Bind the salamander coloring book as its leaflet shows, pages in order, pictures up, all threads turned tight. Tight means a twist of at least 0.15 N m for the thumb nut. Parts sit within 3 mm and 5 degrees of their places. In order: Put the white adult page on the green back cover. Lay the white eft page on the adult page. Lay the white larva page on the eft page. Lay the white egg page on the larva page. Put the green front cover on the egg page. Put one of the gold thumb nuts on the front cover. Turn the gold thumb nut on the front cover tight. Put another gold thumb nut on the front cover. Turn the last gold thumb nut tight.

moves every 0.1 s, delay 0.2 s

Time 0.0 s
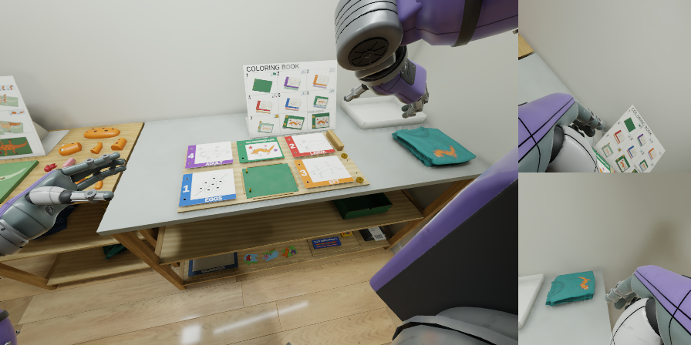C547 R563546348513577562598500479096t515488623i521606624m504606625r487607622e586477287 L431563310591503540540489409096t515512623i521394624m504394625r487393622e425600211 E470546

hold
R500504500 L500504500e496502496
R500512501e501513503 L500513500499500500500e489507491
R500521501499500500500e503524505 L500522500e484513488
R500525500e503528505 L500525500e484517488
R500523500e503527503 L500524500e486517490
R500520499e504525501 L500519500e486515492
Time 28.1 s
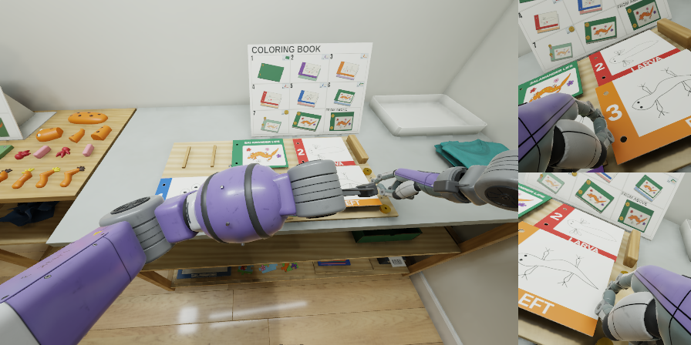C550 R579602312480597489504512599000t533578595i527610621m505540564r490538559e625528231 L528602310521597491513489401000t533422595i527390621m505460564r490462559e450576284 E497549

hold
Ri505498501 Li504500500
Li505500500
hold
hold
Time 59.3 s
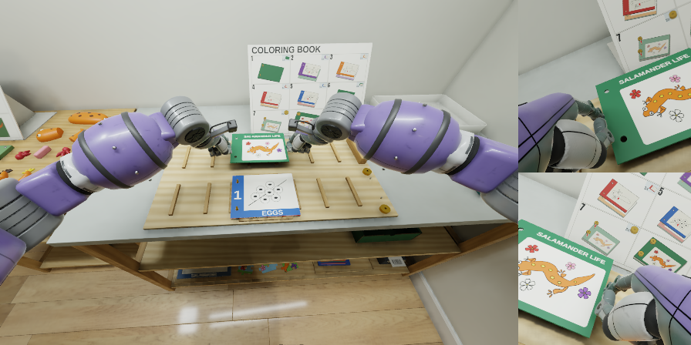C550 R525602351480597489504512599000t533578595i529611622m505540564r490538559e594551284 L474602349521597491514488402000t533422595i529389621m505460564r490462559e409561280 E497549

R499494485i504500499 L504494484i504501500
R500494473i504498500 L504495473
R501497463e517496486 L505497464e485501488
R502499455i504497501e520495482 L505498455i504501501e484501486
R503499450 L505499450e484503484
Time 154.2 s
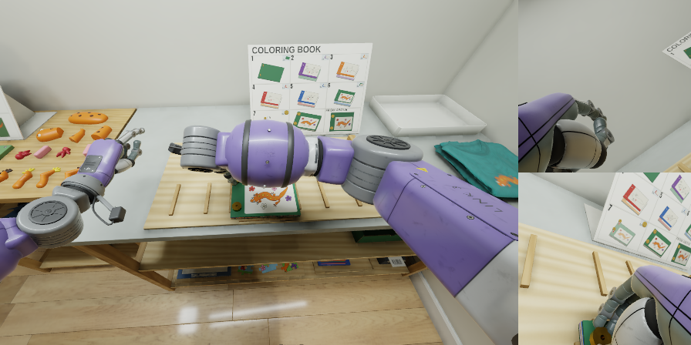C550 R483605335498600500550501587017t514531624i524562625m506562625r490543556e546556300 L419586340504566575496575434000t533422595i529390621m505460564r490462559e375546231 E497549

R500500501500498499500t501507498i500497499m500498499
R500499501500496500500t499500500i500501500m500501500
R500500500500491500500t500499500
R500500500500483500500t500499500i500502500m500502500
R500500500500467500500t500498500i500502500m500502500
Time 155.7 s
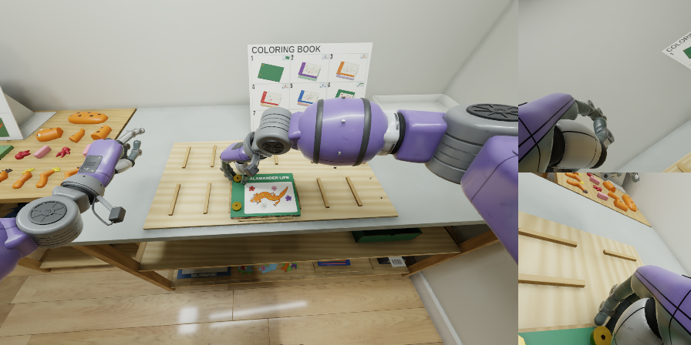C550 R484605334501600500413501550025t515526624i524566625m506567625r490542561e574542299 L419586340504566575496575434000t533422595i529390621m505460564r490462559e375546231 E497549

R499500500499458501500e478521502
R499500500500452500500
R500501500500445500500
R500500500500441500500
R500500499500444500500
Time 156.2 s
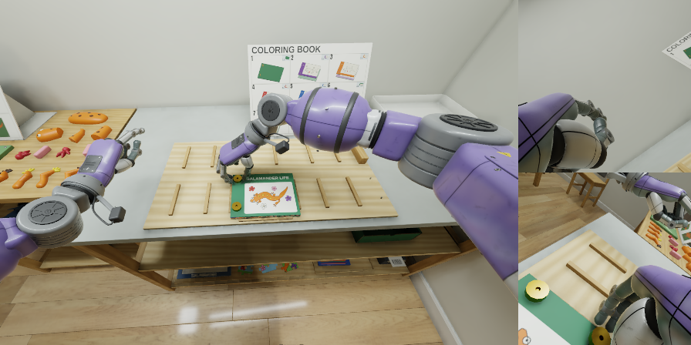C550 R483604335500600500402500478026t515527625i524567625m506567625r490540566e565548300 L419586340504566575496575434000t533422595i529390621m505460564r490462559e374546231 E497549

R499499499500464500500
R500499500500485499500
R501500501501497499500
hold
hold
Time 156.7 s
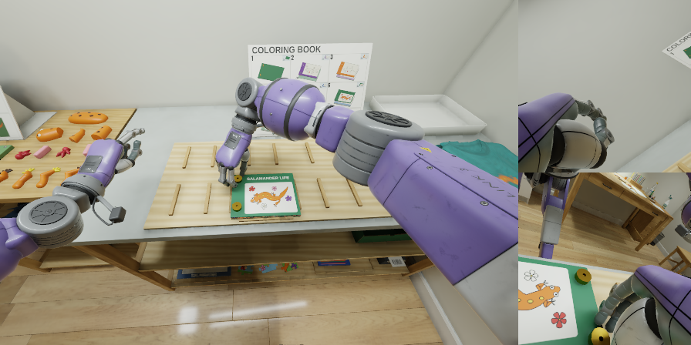C550 R483604334499600499443498418026t515526625i524567625m506568625r490540566e541547302 L419586340504566575496575434000t533422595i529390621m505460564r490462559e375546231 E497549

hold
hold
Rt500506500i500496500m500495500
R500500500500501500500
R500500500500502500500t500506500i500496500m500495500
R500500500500503500500t500499499i500501500m500495500
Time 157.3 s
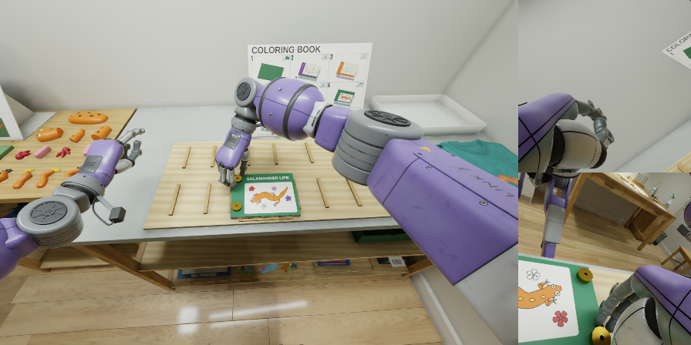C550 R483604334499600500443499418024t515527625i524567625m506567625r490540566e541547302 L419586340504566575496575434000t533422595i529390621m505460564r490462559e375546231 E497549

R500500500500504500500t500505499i499499500m500499500
R500500500500505500500t501510497i499497499m500497498r500500498
R500500500500510500500t501514496i499495498m500496497r500500497
R500500500500518500500t501511497i500496499
R501500501500534500500r500500497e543504498
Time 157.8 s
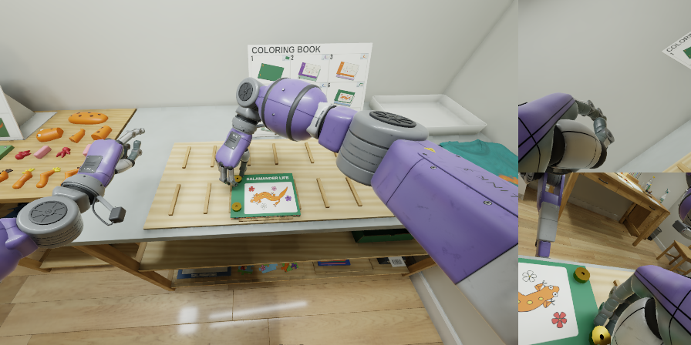C550 R483604335499600500438499421019t515530625i523564625m507563626r490540566e543548302 L419586340504566575496575434000t533422595i529390621m505460564r490462559e375546231 E497549

R501500501500548500500r500500497
R501500500500553500500i499495499
R500500500500552501500t502512497i499494498m499494498r500500497e545494491
R500500500500548501500t502513496i499493498
R500500500500545501500r500501497
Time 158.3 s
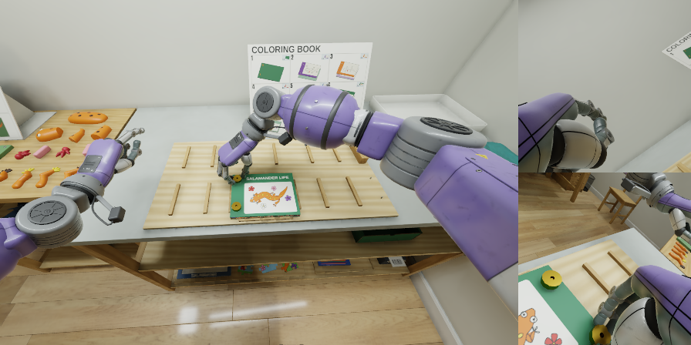C550 R483604335501600500404501473017t515532624i524564625m507563625r490540561e564549300 L419586340504566575496575434000t533422595i529390621m505460564r490462559e374546231 E497549

R500500500499543501500e514497496
R500500500499543500500
R500500500500545500500t503513496r500501499
R499500501500547500500
R499500501500552500500
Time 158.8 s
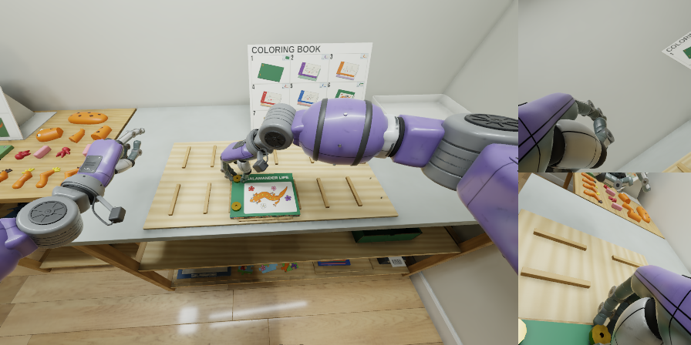C550 R484604335500600499414501551016t515532624i524564625m506562625r490541557e574546298 L419586340504566575496575434000t533422595i529390621m505460564r490462559e374546231 E497549

R500500501500557500500r500501499
R500499501501558500500e458515505
R500499502500559499500
R500500502500558499500e446511503
R500500501500548498500e454504502
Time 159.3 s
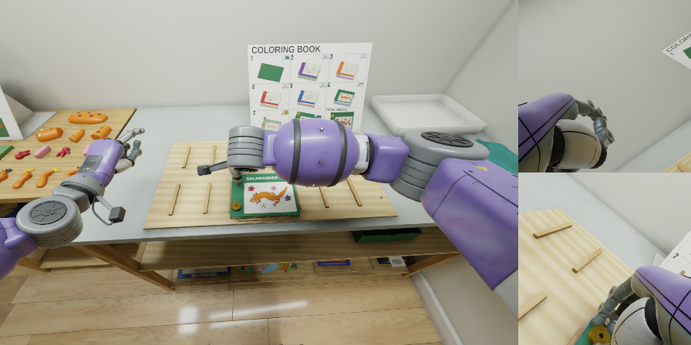C550 R484605334498600499489501599016t515531624i524563625m506562625r490543556e563555299 L419586340504566575496575434000t533422595i529390621m505460564r490462559e375546231 E497549

R501499501500526498500
hold
hold
R500500500500500500500
hold
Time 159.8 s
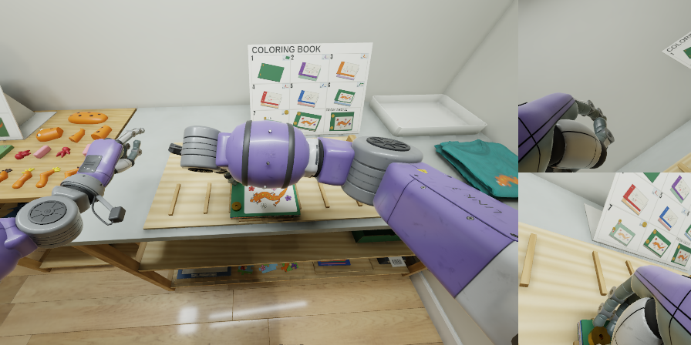C550 R484604334499600500550501587017t515530624i524562625m506561624r490543556e546557300 L419586340504566575496575434000t533422595i529390621m505460564r490462559e375546231 E497549

hold
hold
R500500500500500500500
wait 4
R501500501500499499500t502507498i499497499m500498499
R501499502500496499500t500499500i500499500m500499500
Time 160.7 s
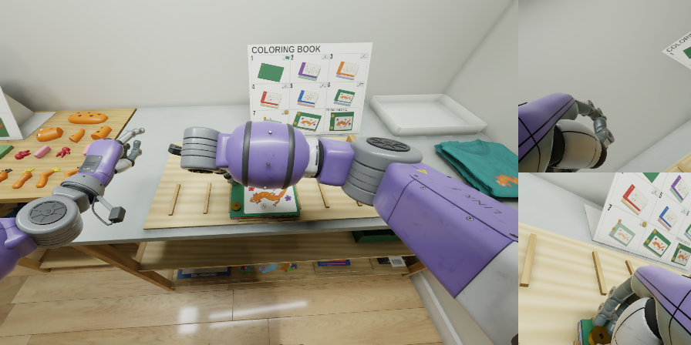C550 R483604334498600500550501587016t515531624i524563625m506561624r490543556e546557300 L419586340504566575496575434000t533422595i529390621m505460564r490462559e375546231 E497549

R501499502500491499500i500501500m500501500
R501499501500484500500t500499500i500502500m500502500
R500500501500468500500t500499500i500503500m500503500
R500500501500452500500m500503500e544487500
R501500500500443500500i500501500
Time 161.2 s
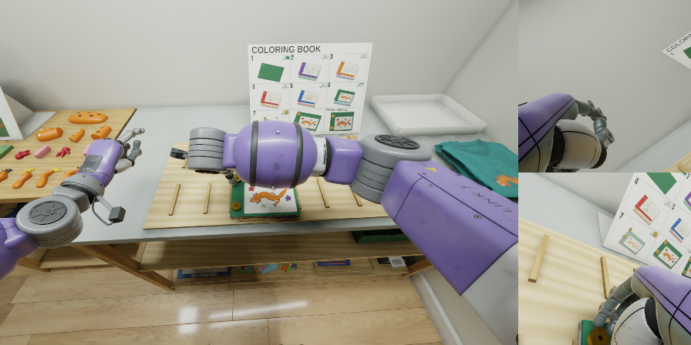C550 R484604335499600500534500594021t515527625i524564625m506562624r490543556e549556300 L419586340504566575496575434000t533422595i529390621m505460564r490462559e375546231 E497549

R501500499500441500500t500500499
R500501499499442501500e540483494
R499500500499443501500m500501500r500499504
R500499500500448501500i500501500r500499505e517476500
R500499500500455501500r500499505
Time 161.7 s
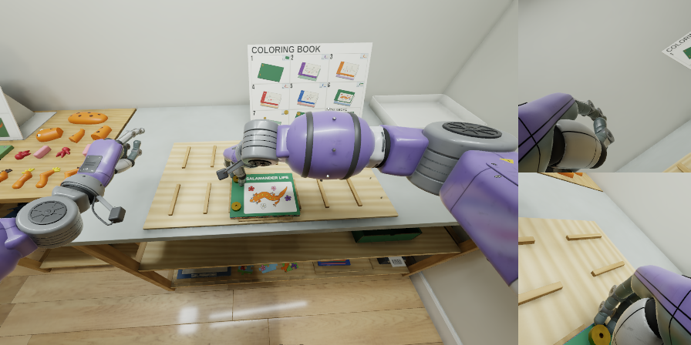C550 R484605335501600500449501586024t515527624i524566625m506565624r490543556e570550298 L419586340504566575496575434000t533422595i529390621m505460564r490462559e374546231 E497549

R500499501500459501500t500500501m500501501r500499505
R499500501499459501500r500499504
R499500501499459501500r500499503
R499499500500455501500e476523502
R499500499500449501500
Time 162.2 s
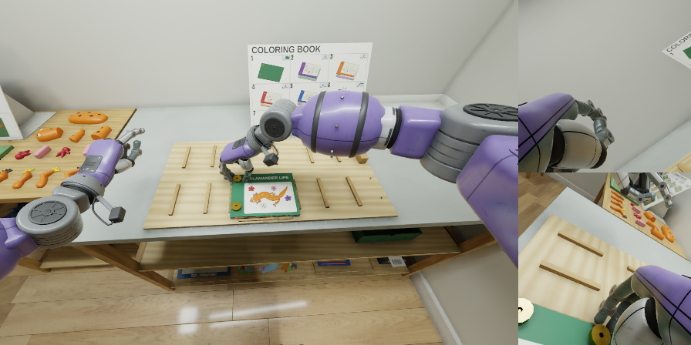C550 R484604335501600500401501515025t515526625i524567625m506566625r490541564e573543299 L419586340504566575496575434000t533422595i529390621m505460564r490462559e375546231 E497549

R500501499500444500500r500500501
R499500499500442500500m500501500
R499500499500448500500r500500501
R499499499500469499500
R500499499500488499500
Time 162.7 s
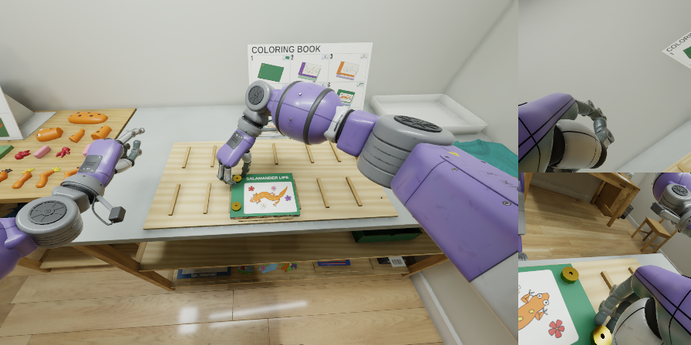C550 R483604334499600499428499430026t515526625i524567625m506567625r490541565e552549302 L419586340504566575496575434000t533422595i529390621m505460564r490462559e375546231 E497549

R502500500
hold
hold
hold
R499500500501501499500t500503500m500499500
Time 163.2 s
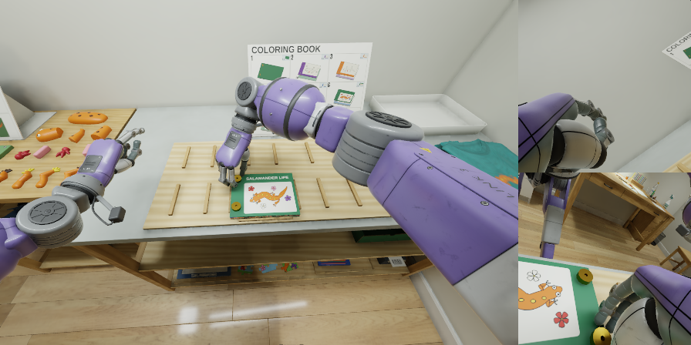C550 R483604334499600499442499418026t515526625i524567625m506567625r490540566e541548302 L419586340504566575496575434000t533422595i529390621m505460564r490462559e375546231 E497549

Rt500507500i500496501m500495500
R500500501500502500500
R500500501500503500500t500501499i500495500m500495500
R500501500500504500500i499493499m500499499
R500501499500505500500t500507498i499496499m500497499
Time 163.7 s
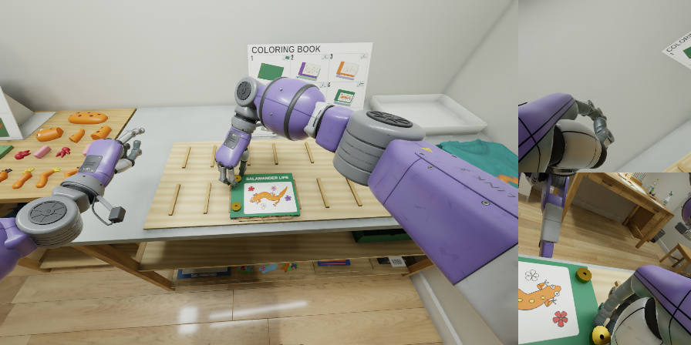C550 R483604335500600500441500419020t515529625i524564626m506564626r490540566e542548302 L419586340504566575496575434000t533422595i529390621m505460564r490462559e375546231 E497549

R500500500500510500500t501514497i499496499m500496498r500500498
R500500500500518500500t501517496i499496498m500495498r500500497e524502500
R500500501500534500500t501513497i499496499m500496499
R500500500500548500500m500495498r500500497
R500500500500553501500t501511497r500500497e554501491
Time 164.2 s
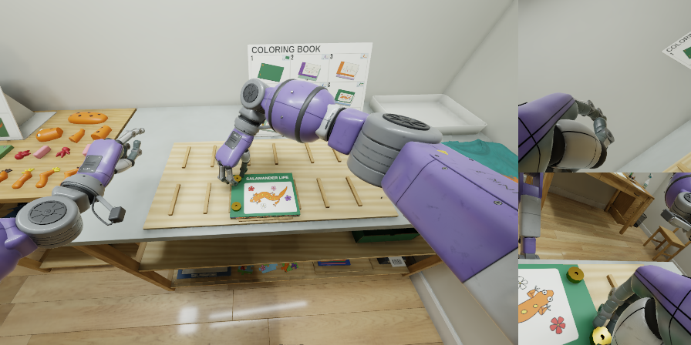C550 R483604335500600500429500430017t515530625i524562626m506563625r490541564e548549302 L419586340504566575496575434000t533422595i529390621m505460564r490462559e375546231 E497549

R499500500500553501500t501513497i499494498m500494498
R499500501500548501500t502514496m500493497r500500497
R499500501500546501500t502515496i499493498
R500500501499543501500i499494498r500501497e513499496
R499500500499544501500
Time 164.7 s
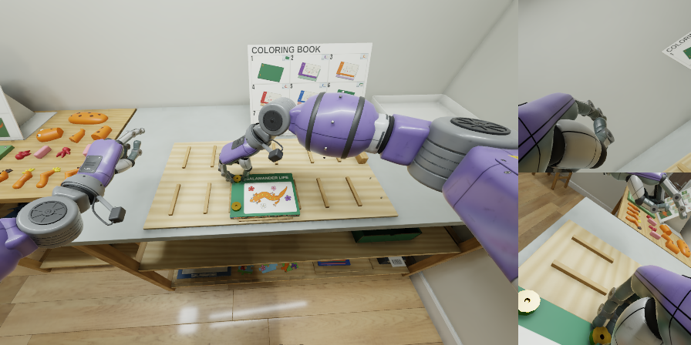C550 R483604335501600500400501509017t515531625i524562625m506563625r490541560e571548299 L419586340504566575496575434000t533422595i529390621m505460564r490462559e374546231 E497549

R499500501500546500500
R499500501500549500500r500501499
R500500502500554500500
R500500502500557500500e466516505
R500500502501559499500
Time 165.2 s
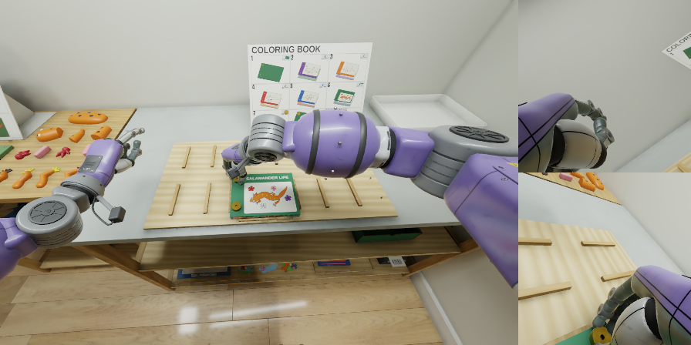C550 R483604334500600499436501577017t515531625i524561625m507563625r490542557e572551297 L419586340504566575496575434000t533422595i529390621m505460564r490462559e374546231 E497549

R500500502501559499500e449513504
R500500501500559499500
R501500501500546499500e456503501
R501500501500524498500
hold
